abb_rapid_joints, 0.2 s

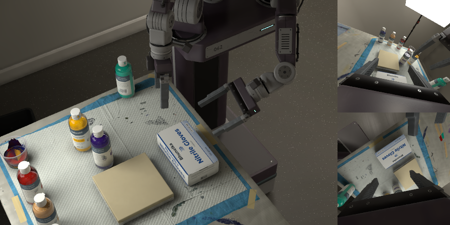R joints 48 0 141 3 26 58, 246 -388 1030, 16 -14 -98, 93 -32 19, 105. L joints -34 63 67 80 59 71, 409 -309 1026, -21 -87 -44, -97 13 20, 100. Torso joints 710. Camera 1376 -936 2306, -60 31 -74, 49 87 -4
T_ROB_R: MoveAbsJ [48.5,0.3,141.5,3.3,26.2,58.4], vmax, fine, tool0;
T_ROB_R: g_MoveTo 105.2;
T_ROB_L: MoveAbsJ [-33.6,62.8,67.0,80.3,58.8,70.6], vmax, fine, tool0;
T_ROB_L: g_MoveTo 100.0;
Set_torso [710.1];

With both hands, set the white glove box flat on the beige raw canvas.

T_ROB_R: MoveAbsJ [48.2,-0.7,141.1,3.0,27.5,58.9], vmax, fine, tool0;
T_ROB_L: MoveAbsJ [-33.6,62.1,67.4,80.2,58.9,70.9], vmax, fine, tool0;
Set_torso [685.1];
